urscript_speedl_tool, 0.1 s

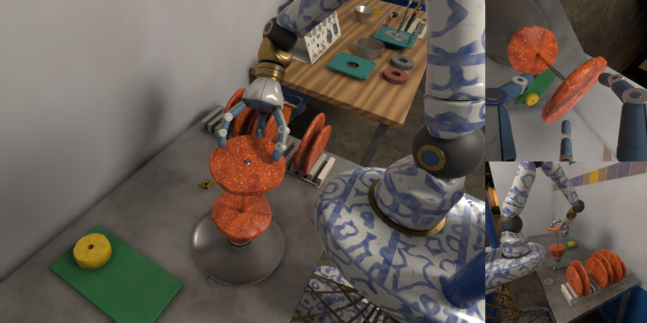R 50 452 487, -20 68 -70, -20 -73 -65, 111, tips 0 -64 147, 55 32 147, -55 32 147. Base. Camera 767, 5 71 70, 100 -7 0

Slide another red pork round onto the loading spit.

speedl(in_tool([0.000, 0.003, -0.005, 0.46, -0.01, 0.07]), a=5)
rq_move(54)
set_thumb([0.000, 0.000, 0.000])
set_index([0.000, 0.000, 0.000])
set_middle([0.000, 0.000, 0.000])
set_base([0.000, 0.000, 0.00])
